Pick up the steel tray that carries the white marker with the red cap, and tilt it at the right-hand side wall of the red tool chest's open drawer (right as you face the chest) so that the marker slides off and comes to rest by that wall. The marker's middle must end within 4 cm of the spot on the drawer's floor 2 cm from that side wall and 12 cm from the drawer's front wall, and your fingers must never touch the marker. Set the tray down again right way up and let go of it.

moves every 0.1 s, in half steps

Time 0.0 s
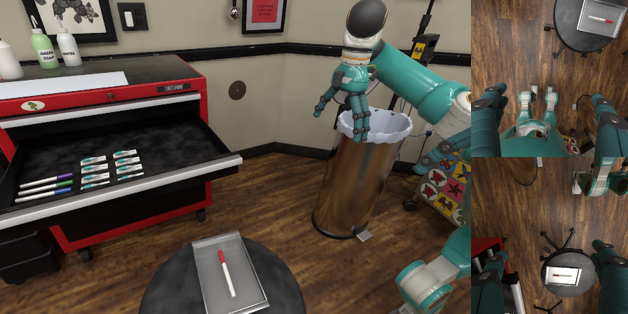C534 R566569392499600500544500410126t500425646i512574647m488574647e602537453 L581555312499600500457500590126t500575645i512426647m488426647e616521249

Rt500501500i500499500m500499500
R500500500499500503500t500509500i500491500m500491500
R501500502496498506500t500512500i500488500m500488500
R499502504490498509500t500511500i500489500m500489500e522514516
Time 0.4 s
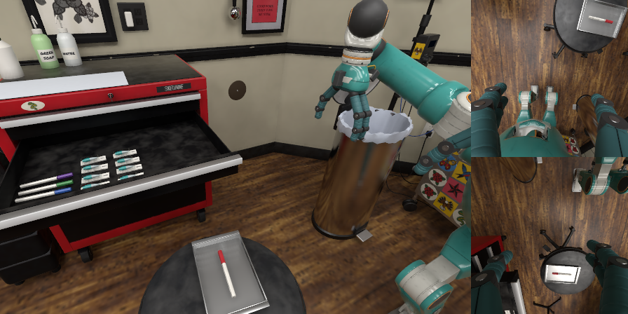C534 R566569393496600497545499410112t500435646i512564647m488564647e604537454 L581555312499600500457500590126t500575645i512426647m488426647e616521249

R497504503483498514500t500508499i500490499m500490499
R496508506479498519500t500507500i500489500m500489500
R494514506474498523500t500506500i500489500m500489500
R490520507471498522500t500506500i500488500m500488500
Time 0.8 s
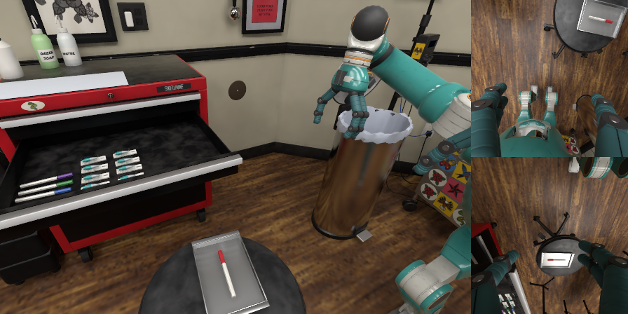C534 R564571393481596480547491412091t500443646i512551647m488551647e615542460 L581555312499600500457500590126t500575645i512426647m488426647e616521249

R483526507469500520500t500507500i500489500m500489500
R479534507469504520500t500508500i500489500m500489500
R477540505468506519500t500508500i500488500m500488500
R471546501468508519500t500509500i500488500m500488500
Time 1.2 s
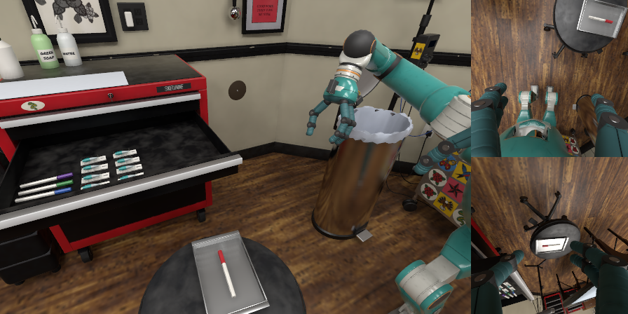C534 R559579394467585459546477415069t500452646i512538647m488538647e630552465 L581555312499600500457500590126t500575645i512426647m488426647e616521249

R464552499468510519500t500509500i500488500m500488500
R456558495468510517500t500509500i500488500m500488500
R450562489469512516500t500510500i500493500m500493500
R444566482471514515500t500512500i500494500m500494500e502538499
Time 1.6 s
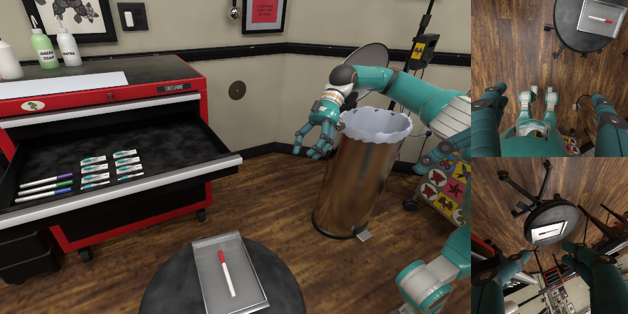C534 R548591392453568443543462418046t500463646i512526647m488526647e636564466 L581555312499600500457500590126t500575645i512426647m488426647e616521249

R437566474471516515500t500512500i500496500m500496500
R428564466476518516500t500506500i500498500m500498500
R424560459478520516500t500507498i500492498m500492498
R427552450481518514500t500505500i500499500m500499500
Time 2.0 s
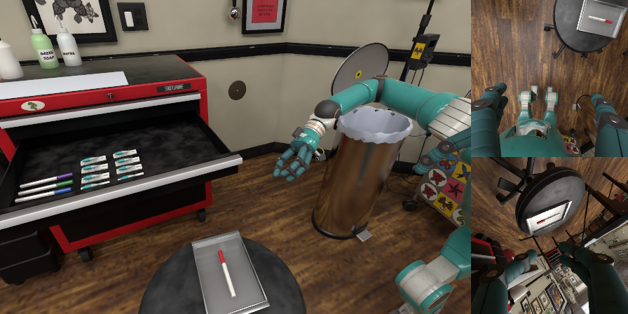C534 R532604384438550439538451421030t500473645i512521646m488521646e629570465 L581555312499600500457500590126t500575645i512426647m488426647e616521249

R430542445487518512500t500507498i500495499m500495499
R430536438490518507500t500501501i500503501m500503501e419580469
R426532431490522503500t500501500e409580458
R425526430494524500500t500499501e401564448
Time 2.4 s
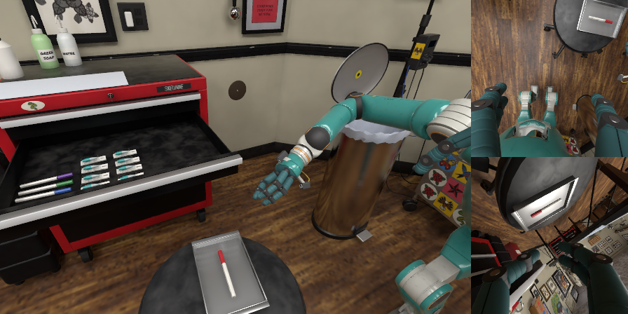C534 R516612369428542445529446421028t500476645i512522647m488522647e610584459 L581555312499600500457500590126t500575645i512426647m488426647e616521249

R430520432496524495500i500501500m500501500e406558442
R438518438496526489500e408542437
R441516441497528484500e411530432
R444514444498528480500
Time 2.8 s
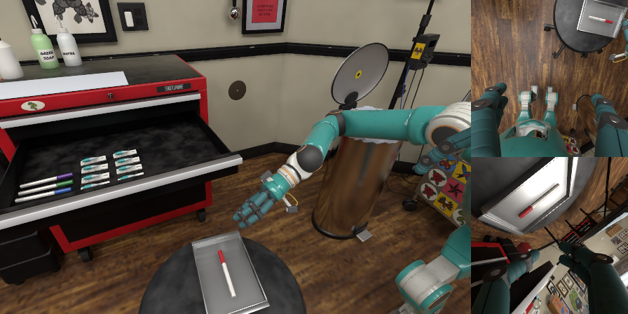C534 R502616356423547458508441419029t500476646i512522647m488522647e590595445 L581555312499600500457500590126t500575645i512426647m488426647e616521249

R453516452496528476500
R461518458496528474500
R467516462498526473500
R473514467497524472500
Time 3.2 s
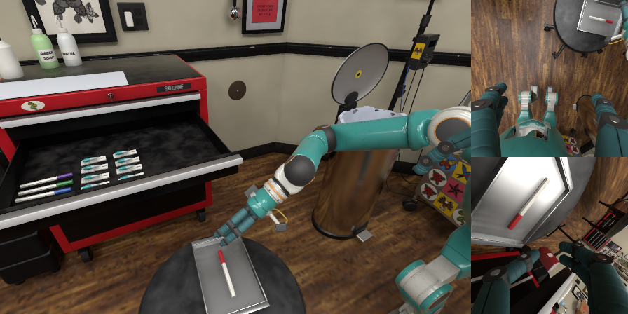C534 R494621347427562472480440422029t500476646i512522647m488522647e575601428 L581555312499600500457500590126t500575645i512426647m488426647e616521249

R474516472497524472500
R476518476498526473500
R478518478498526473500
R481518479497524472500
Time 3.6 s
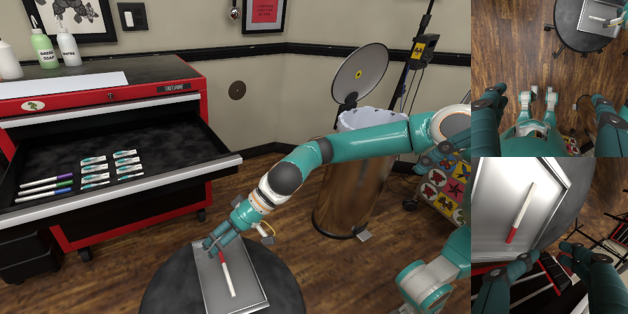C534 R489625342437576483453446431029t500476646i512522647m488522647e567603412 L581555312499600500457500590126t500575645i512426647m488426647e616521249

R480518483495524472500
R481518485495524472500
R482518485498524473500
R483520487498524473500
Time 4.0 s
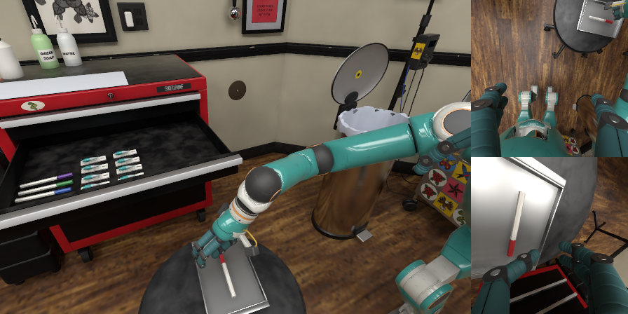C534 R485630339453588490430457443029t500476646i512522647m488522647e561602398 L581555312499600500457500590126t500575645i512426647m488426647e616521249

R484520488497524472500
R484520490497522472500
R484520490498522473500
R485520492498524473500
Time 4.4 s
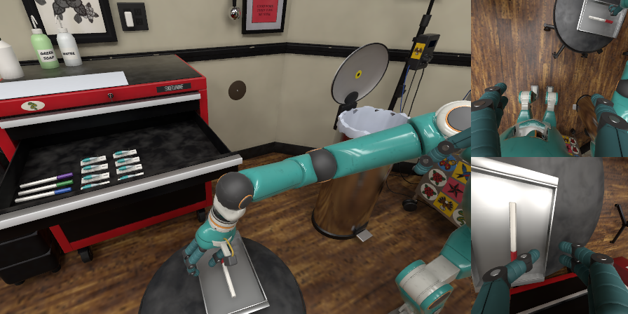C534 R482635336473596494414473458029t500476646i512522647m488522647e557597385 L581555312499600500457500590126t500575645i512426647m488426647e616521249

R486518494498522475500
R489516497498518482500
R493510498500512487500
R496506499499506492500
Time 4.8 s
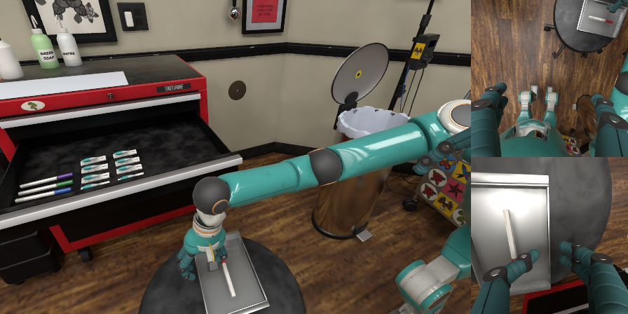C534 R480638335486599496406485468029t500476646i512522647m488522647e554590373 L581555312499600500457500590126t500575645i512426647m488426647e616521249

hold
R498500501500502500500
R500500500
hold
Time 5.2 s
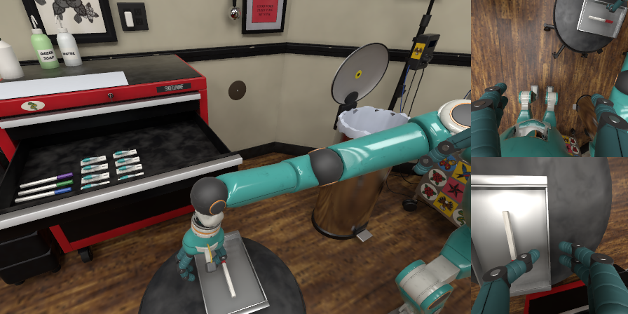C534 R480639335487599496406486469029t500476646i512522647m488522647e554589372 L581555312499600500457500590126t500575645i512426647m488426647e616521249

R500504500
R497510499500502500500
R497520497
R497530497500502500500
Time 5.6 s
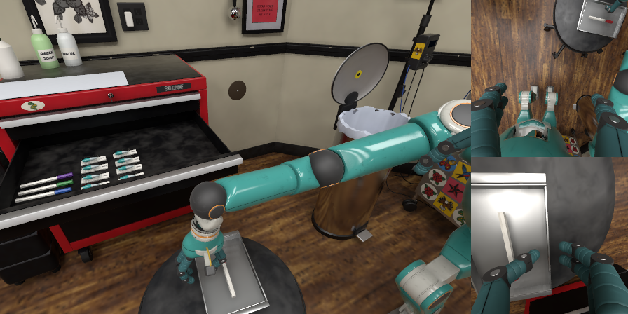C534 R480642335487599496406486470029t500476646i512522647m488522647e554589371 L581555312499600500457500590126t500575645i512426647m488426647e616521249

R499536496t500505500i500495500m500495500
R499528498t500505499i500497499m500497499
R500516500t500513496i500490497m500490497
Rt500505500i500495500m500495500
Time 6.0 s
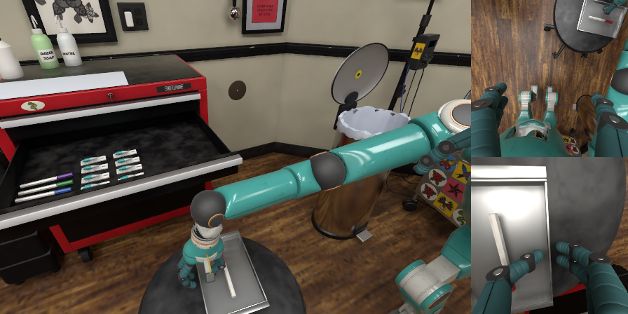C534 R480646334487599496405486471014t500485643i512516645m488516645e555590369 L582555312499600500457500590126t500575645i512426647m488426647e616521249

R500508500i500497501m500497501
Rt500500503i500498502m500498502
Rt500501502i500496501m500496501
Rt500502501i500495500m500495500
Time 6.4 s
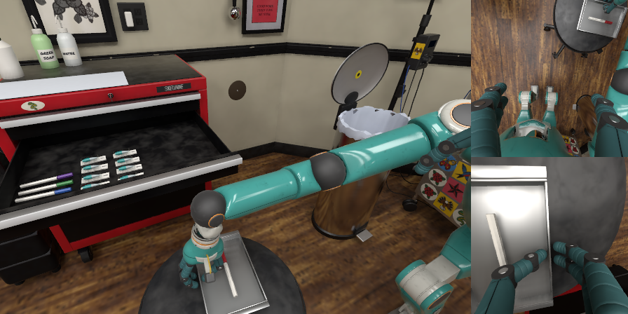C534 R480646334487599496405486471008t500487645i512513647m488513647e555590369 L582555312499600500457500590126t500575645i512426647m488426647e616521249

Rt500504501i500494500m500494500
Ri500494500m500494500
Rt500503501i500494500m500494500
Rt500501500i500497499m500497499
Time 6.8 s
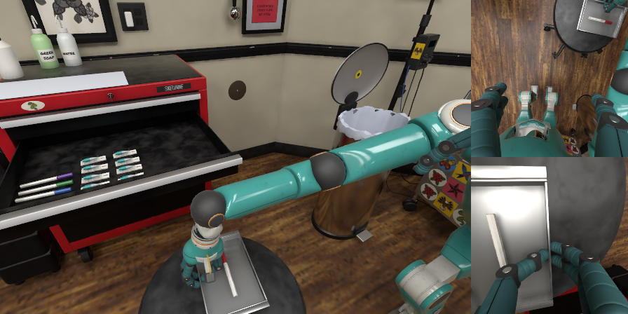C534 R480646334487599496405486471000t500491646i512508648m488508648e555590369 L582555312499600500457500590126t500575645i512426647m488426647e616521249

Rt500511494i500491495m500491495
Rt500520488i500484491m500484491
Rt500523485i500481489m500481489
Rt500522487i500482490m500482490
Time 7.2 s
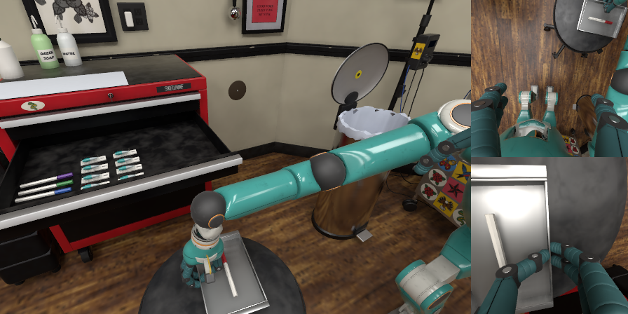C534 R480647334487599496405486471000t500493644i512507646m488507646e555591369 L581555312499600500457500590126t500575645i512426647m488426647e616521249

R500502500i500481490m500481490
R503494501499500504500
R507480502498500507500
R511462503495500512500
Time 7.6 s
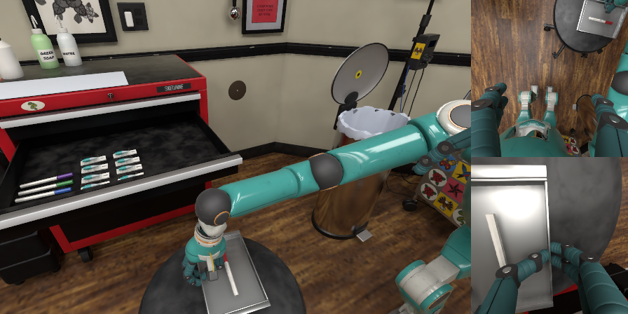C534 R481644335483598495406482471000t500493644i512507646m488507646e555593373 L581555312499600500457500590126t500575645i512426647m488426647e616521249

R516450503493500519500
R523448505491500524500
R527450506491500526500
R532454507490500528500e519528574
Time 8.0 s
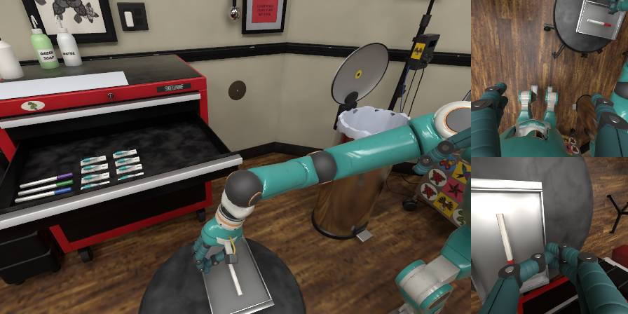C534 R485632336464593489411462473000t500499641i512502644m488502644e559601388 L581555312499600500457500590126t500575645i512426647m488426647e616521249

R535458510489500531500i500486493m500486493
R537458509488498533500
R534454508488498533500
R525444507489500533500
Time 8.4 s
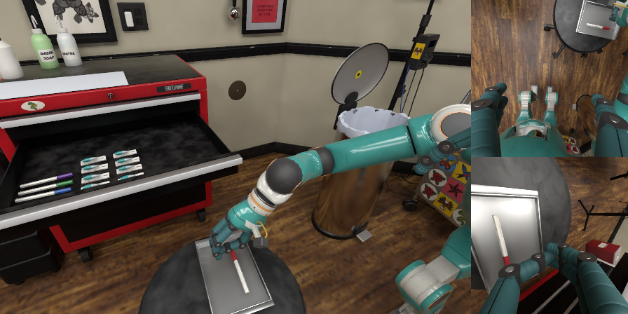C534 R492622338441579482424439477000t500499641i512502644m488502644e565607403 L581555312499600500457500590126t500575645i512426647m488426647e616521249

R516440503491500530500
R509448501492500521500
R502464499496500514500t500513493i500488494m500488494
R498482501t500507496i500493497m500493497
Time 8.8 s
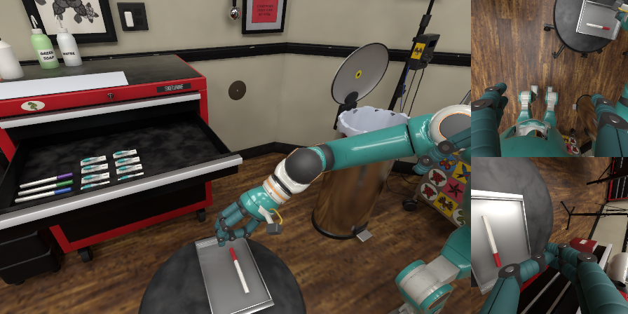C534 R494611339430568479435427480000t500499641i512502644m488502644e567607408 L581555312499600500457500590126t500575645i512426647m488426647e616521249

R500496500t500501499i500498499m500498499
Rt500496502i500503501m500503501
Rt500495502i500503501m500503501
R498502501i500503501m500503501
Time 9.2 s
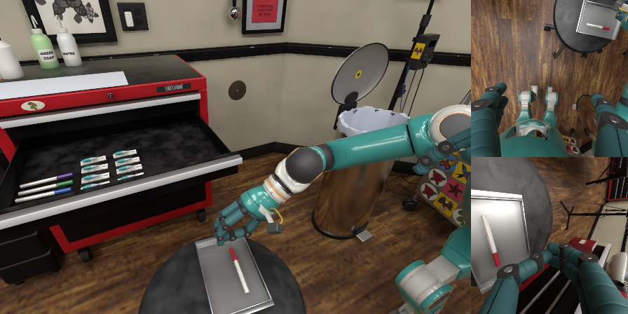C534 R494611339430568479435427480000t500495643i512504645m488504645e567607408 L581555312499600500457500590126t500575645i512426647m488426647e616521249

R496506499501500496500t500492502i500507502m500507502
R493514498503500489500t500486502i500514502m500514502
R488524495507500481500t500483502i500517501m500517501
R482534495509500474500t500487501
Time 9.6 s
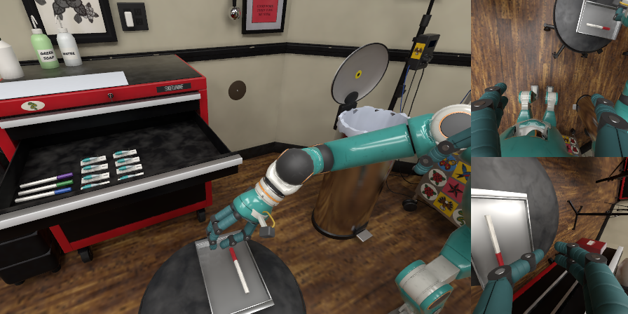C534 R492615338438576481427435478021t500480645i512518647m488518647e565606405 L581555312499600500457500590126t500575645i512426647m488426647e616521249

R480538496509500470500
R479542494511500467500
R479542494512500465500t500500499i500501500m500501500
R479542494512498465500t500501500
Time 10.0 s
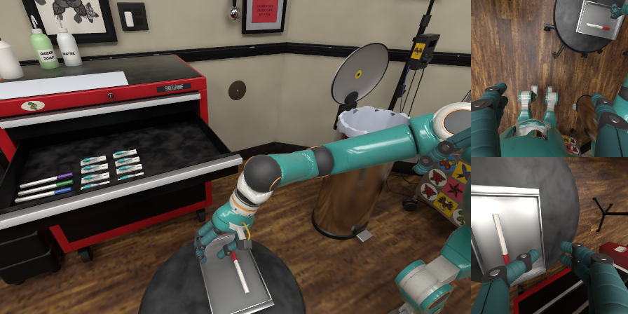C534 R487625337460591488413458473030t500476645i512523647m488523647e560601395 L581555312499600500457500590126t500575645i512426647m488426647e616521249

R477540495511500467500
R478540497511500469500
R478538497510500472500
R480534498508500472500
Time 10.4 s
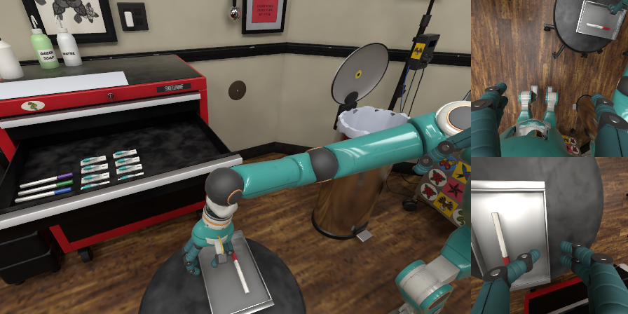C534 R483634336483598494406482470029t500477645i512523647m488523647e555594381 L581555312499600500457500590126t500575645i512426647m488426647e616521249

R487526498506500479500
R491516499505500490500
R496506501503500497500
hold
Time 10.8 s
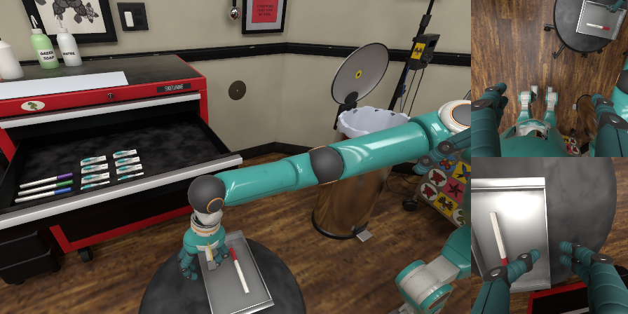C534 R482637335491600497405491469029t500477645i512523647m488523647e553587371 L581555312499600500457500590126t500575645i512426647m488426647e616521249

hold
R498502501500502500500
hold
R500500500
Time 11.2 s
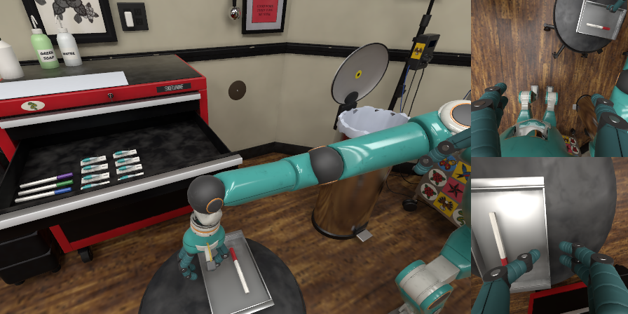C534 R482637335491600497405491470029t500477645i512523647m488523647e553587371 L581555312499600500457500590126t500575645i512426647m488426647e616521249

hold
R502508499
R501518497502500499500
R501528497
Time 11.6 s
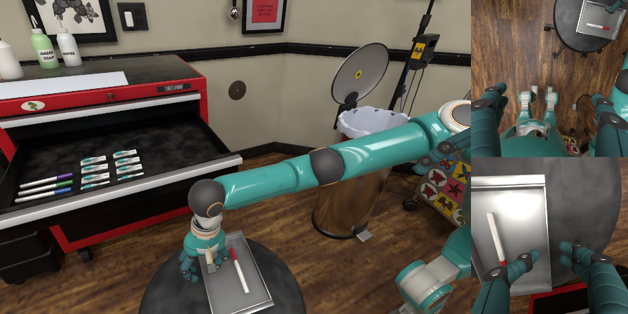C534 R482640335492600498405491470029t500477645i512523647m488523647e554588370 L581555312499600500457500590126t500575645i512426647m488426647e616521249

R501532496
R501534497
R501528497t500505500i500494500m500494500
R500520500t500504499i500496499m500496499
